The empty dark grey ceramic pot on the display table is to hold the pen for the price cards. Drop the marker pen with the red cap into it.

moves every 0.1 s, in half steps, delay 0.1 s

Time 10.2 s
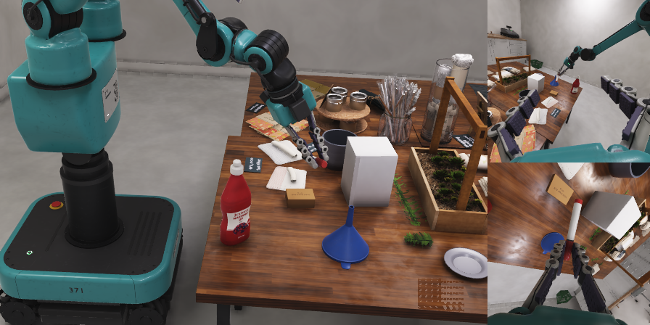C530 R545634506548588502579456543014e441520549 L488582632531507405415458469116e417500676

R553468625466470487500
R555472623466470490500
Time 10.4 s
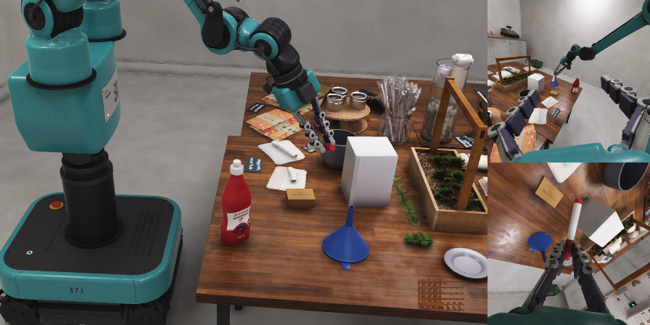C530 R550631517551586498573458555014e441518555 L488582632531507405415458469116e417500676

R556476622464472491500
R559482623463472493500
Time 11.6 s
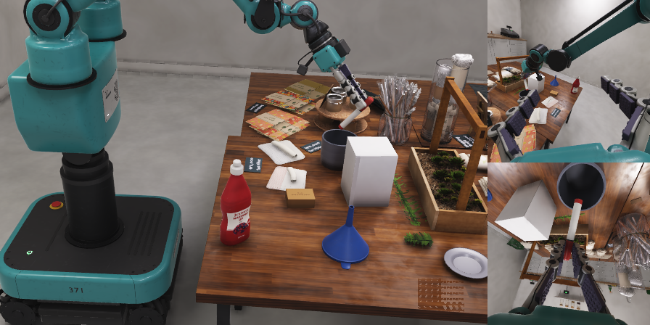C530 R578632567561575473541500591014e455527581 L488582632531507405415458469116e417500676

R499496498
hold
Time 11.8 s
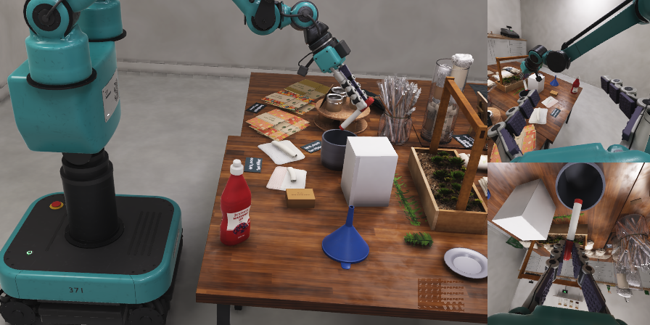C530 R578633567561575473541500591014e455527581 L488582632531507405415458469116e417500676

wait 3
R498498497
hold
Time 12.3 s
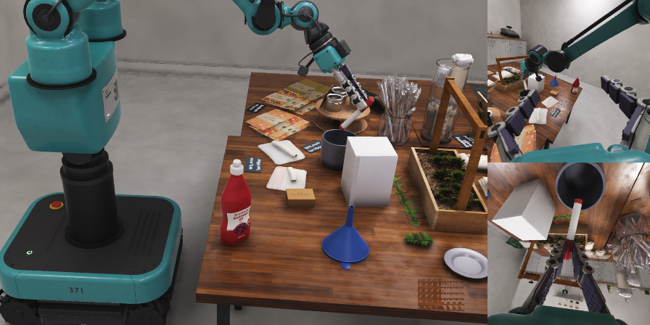C530 R578633567561575473541500591014e455527581 L488582632531507405415458469116e417500676

hold
hold
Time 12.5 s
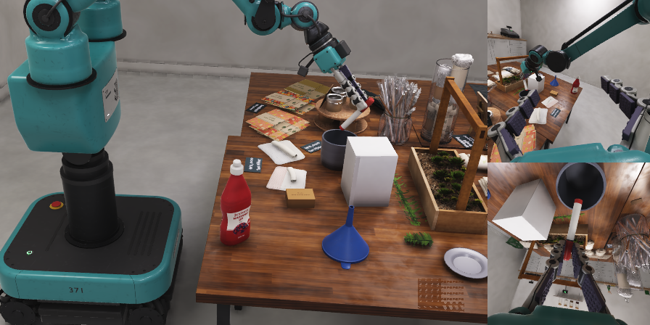C530 R578633567561575473541500591014e455527581 L488582632531507405415458469116e417500676

hold
R492522503
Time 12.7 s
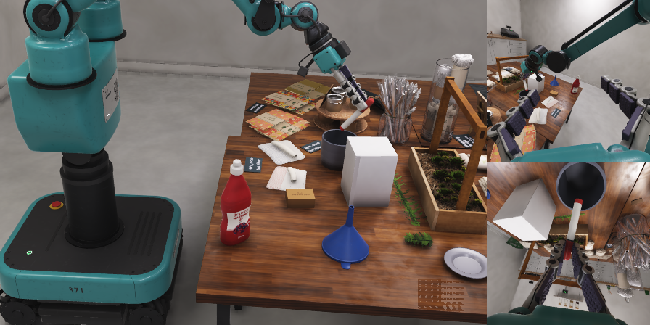C530 R578633567561575473541500591014e455527581 L488582632531507405415458469116e417500676

R486548508
R480572510
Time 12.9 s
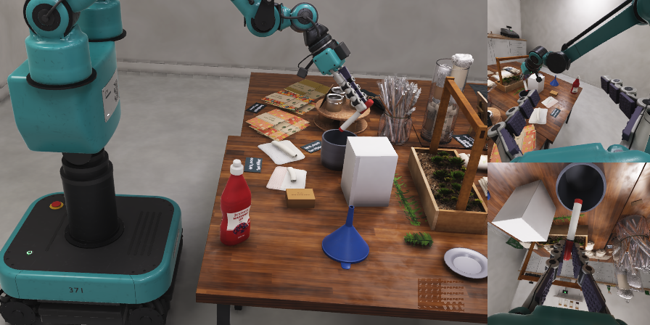C530 R577637567561575473541500591014e457529581 L488582632531507405415458469116e417500676

R477580509
R477578509
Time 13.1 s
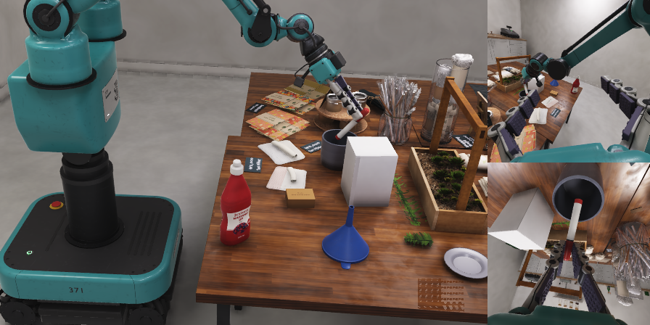C530 R575644568561574473541500591014e459532581 L488582632531507405415458469116e417500676

R480568507
R485552506
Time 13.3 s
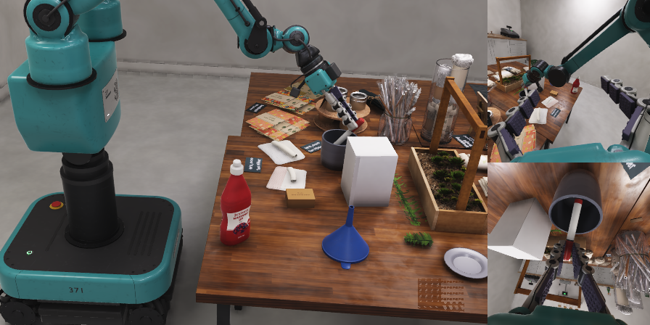C530 R574651569561574473541500591014e462536582 L488582632531507405415458469116e417500676

R488536504
R492518503
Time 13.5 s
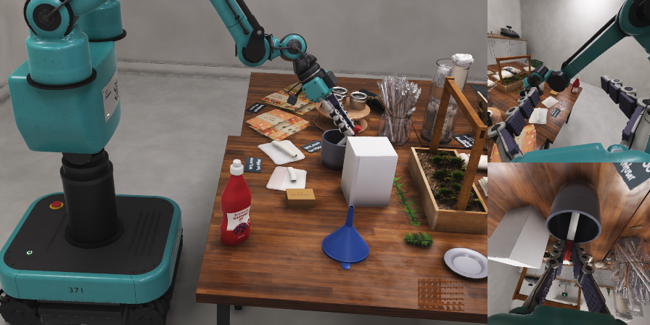C530 R573655569561575473541500591014e463538582 L488582632531507405415458469116e417500676

hold
hold
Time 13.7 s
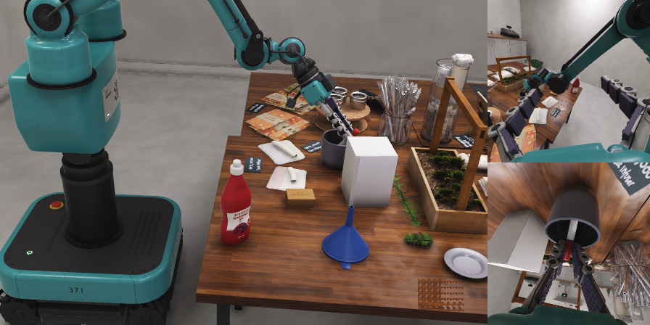C530 R572656569561575473541500591014e464539582 L488582632531507405415458469116e417500676

hold
R499496498500500500515
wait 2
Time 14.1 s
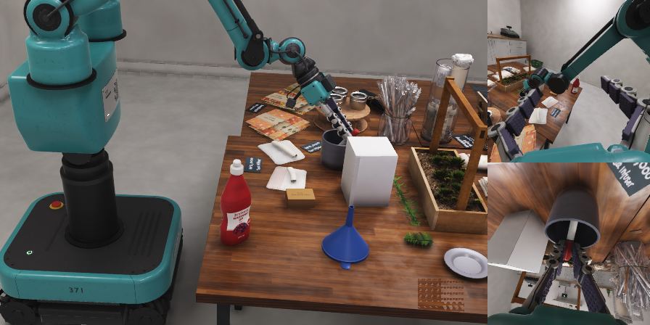C530 R572656569561575473541500591014e464539582 L488582632531507405415458469116e417500676

hold
hold
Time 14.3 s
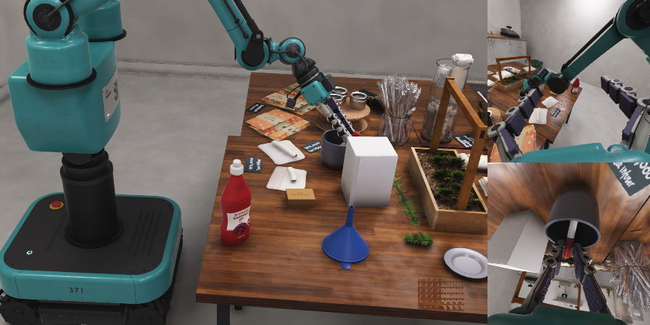C530 R572656569561575473541500591030e464539582 L488582632531507405415458469116e417500676

R498496501
R497492502
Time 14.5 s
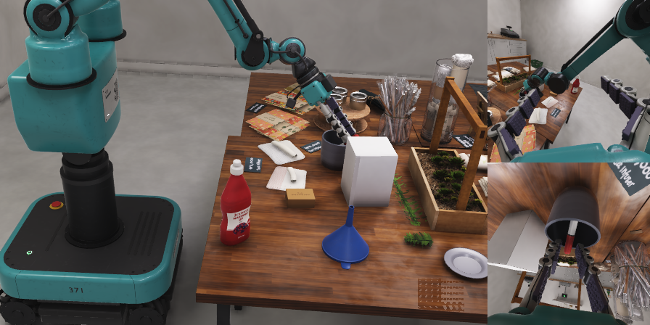C530 R572656569561575473541500591030e464539582 L488582632531507405415458469116e417500676

R487472507
R475446510500500500512
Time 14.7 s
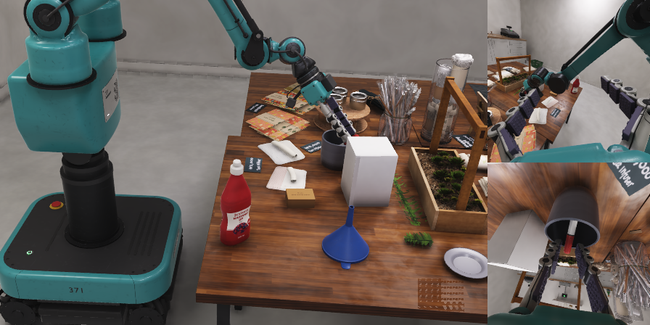C530 R572655570561575473541500591030e463538583 L488582632531507405415458469116e417500676

R462416515
R452396520500500500534
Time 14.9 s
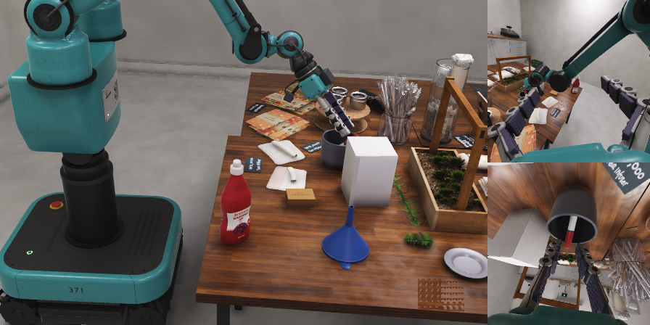C530 R569648571561575473541500591034e459532583 L488582632531507405415458469116e417500676

R450394519
R456406517
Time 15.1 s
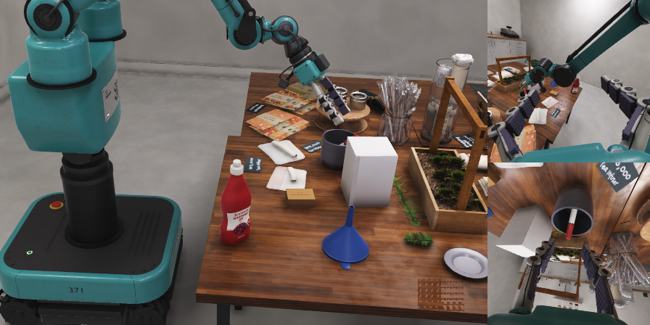C530 R565639573560575473541500591063e453524584 L488582632531507405415458469116e417500676

R471438511499500498500
hold
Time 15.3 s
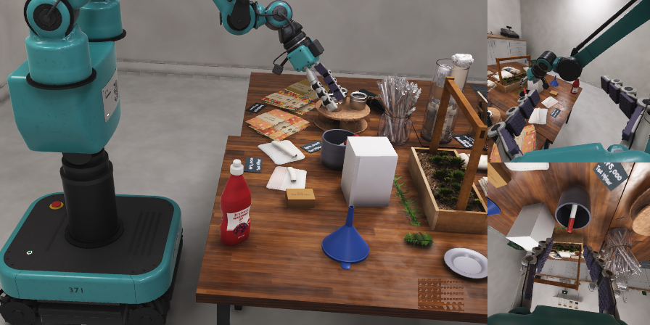C530 R561632574560575473541500591064e447519584 L488582632531507405415458469116e417500676

hold
hold
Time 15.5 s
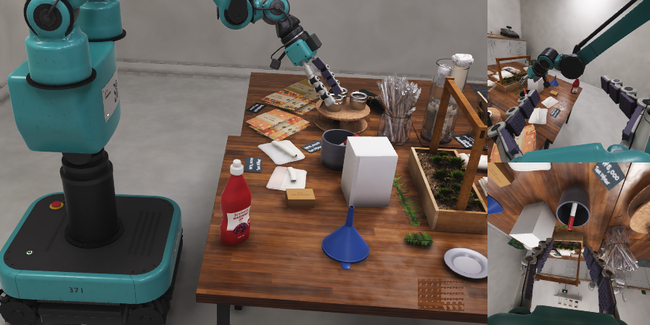C530 R561631574561575473541500591064e447519584 L488582632531507405415458469116e417500676

hold
hold
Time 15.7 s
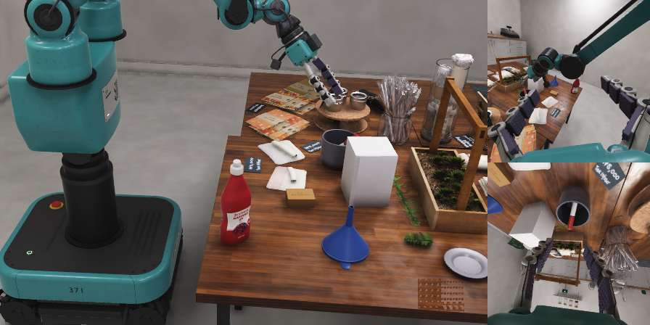C530 R561631574561575473541500591064e447519584 L488582632531507405415458469116e417500676

hold
hold
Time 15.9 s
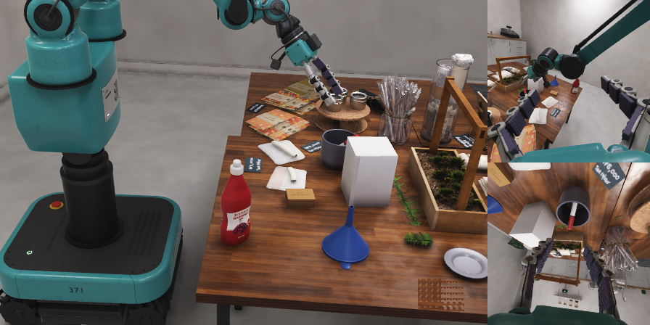C530 R561631574561575473541500591064e447519584 L488582632531507405415458469116e417500676

hold
hold
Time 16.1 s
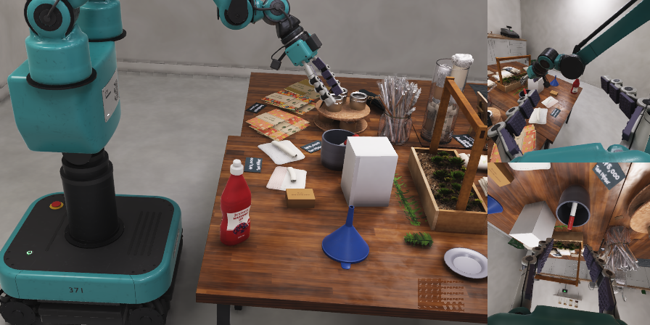C530 R561631574561575473541500591064e447519584 L488582632531507405415458469116e417500676

hold
hold
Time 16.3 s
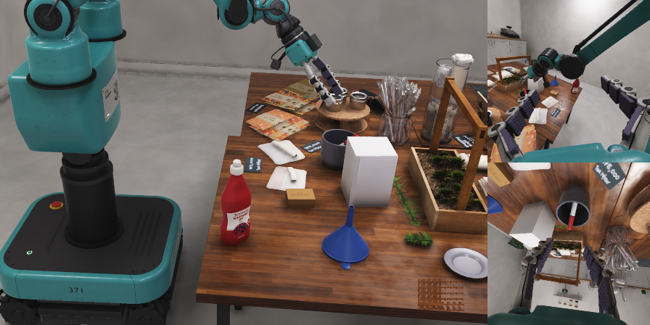C530 R561631574561575473541500591064e447519584 L488582632531507405415458469116e417500676

done
